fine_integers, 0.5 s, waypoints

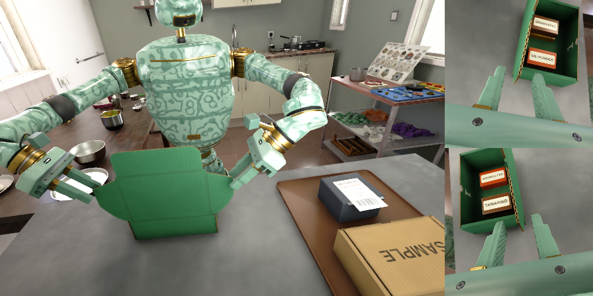R 637 -198 183, 0 71 -70, 100 1 0, 34. L 637 142 183, 0 -71 -70, -100 -1 0, 35. Base. Camera 1055 114 509, -87 1 -50, 5 100 -7
63659,-19770,18327,-17518,-17636,-7332,3383,63682,14230,18335,17653,-17510,7340,3520,0,0,0

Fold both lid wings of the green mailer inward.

63698,-17805,16267,-17606,-17570,-7239,2898,63693,12120,16291,17692,-17460,7341,2786,6,16,2
